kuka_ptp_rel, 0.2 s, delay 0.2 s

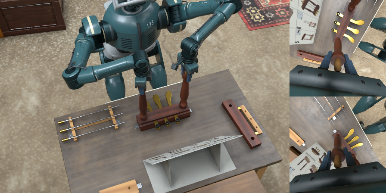R joints 100 27 -78 107 -76 103 -163, 386 -68 323, 0 0 -100, -91 41 0, 37. L joints 134 39 -118 114 121 -80 163, 384 152 323, 1 0 -100, -99 -16 -1, 37. Torso joints 326. Base. Camera 1405 -355 1750, -56 16 -82, 31 95 -2

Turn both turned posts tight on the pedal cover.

R: PTP_REL {A1 2.26, A2 0.46, A3 -2.72, A4 0.07, A5 1.37, A6 -2.17, A7 23.19}
R: GRIP(0.0)
L: PTP_REL {A1 -2.84, A2 1.00, A3 3.34, A4 0.01, A5 -1.62, A6 -1.97, A7 -22.52}
L: GRIP(0.4)
